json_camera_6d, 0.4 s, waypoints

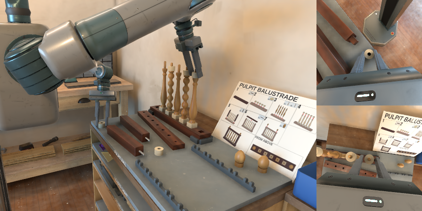R 166 -142 1080, 30 84 46, 50 27 -82, 47. L -282 91 1221, -2 100 -8, -100 -2 0, 35. Base. Camera 497, 3 -95 -30
{"right": {"position": [0.166, -0.142, 1.080], "rotation": [0.810, -0.479, 0.338, 0.502, 0.270, -0.822], "gripper": 0.047}, "left": {"position": [-0.282, 0.091, 1.221], "rotation": [0.002, -0.081, -0.997, -1.000, -0.023, 0.000], "gripper": 0.035}, "base": [0.000, 0.000, 0.000]}

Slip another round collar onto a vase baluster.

{"right": {"position": [0.166, -0.148, 1.078], "rotation": [0.810, -0.479, 0.338, 0.502, 0.269, -0.822], "gripper": 0.047}, "left": {"position": [-0.282, 0.084, 1.219], "rotation": [-0.001, -0.082, -0.997, -1.000, -0.024, 0.003], "gripper": 0.022}, "base": [0.000, 0.000, 0.000]}
